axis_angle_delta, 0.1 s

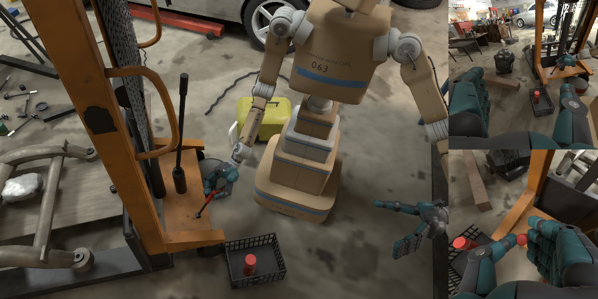R 510 -381 465, 67 -33 -67, -39 -92 6, 19, tips 0 -25 179, 43 20 183, 14 20 183, -14 20 183, -43 20 183. L 601 356 818, 40 -87 -30, -91 -40 -7, 156, tips 0 97 180, 43 -93 183, 14 -93 183, -14 -93 183, -43 -93 183. Camera 1297 -18 1911, -58 -23 -78, -36 93 0

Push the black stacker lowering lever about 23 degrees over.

right position: -0.4 0.1 2.0; rotation: 0.85 0.52 -0.05 0.7; gripper: 3.7; thumb: 0.0 -1.2 0.0; index: 0.0 1.2 0.0; middle: 0.0 1.2 0.0; ring: 0.0 1.2 0.0; little: 0.0 1.2 0.0
left position: 0.1 -0.1 0.0
